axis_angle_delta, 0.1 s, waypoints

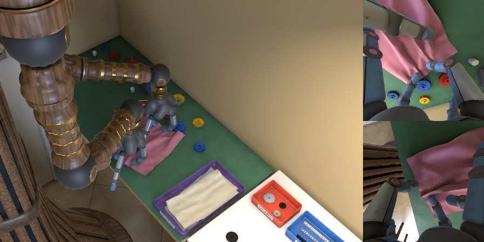R 317 71 802, -11 9 -99, 78 -60 -14, 43, tips 0 -32 179, 146 0 158, 0 32 178, -145 0 158. L 496 161 812, 1 1 -100, -58 82 0, 28, tips 0 24 178, 141 0 162, 0 -23 177, -141 0 162. Base. Camera 21 -1018 2297, 29 59 -75, 91 -41 3

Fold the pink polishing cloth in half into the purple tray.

right position: 0.0 0.0 -0.2; rotation: -0.78 -0.60 -0.18 0.4; gripper: 4.3; thumb: 0.0 -0.1 0.0; index: 0.0 0.0 0.0; middle: 0.0 0.0 0.0; ring: 0.0 0.0 0.0
left position: 0.3 -0.1 0.1; rotation: -0.02 0.06 -1.00 1.0; gripper: 2.6; thumb: 0.0 0.1 0.2; index: 0.5 0.0 -0.5; middle: 0.0 -0.2 0.2; ring: -0.4 0.0 -0.5
base: 0.0 0.0 0.0
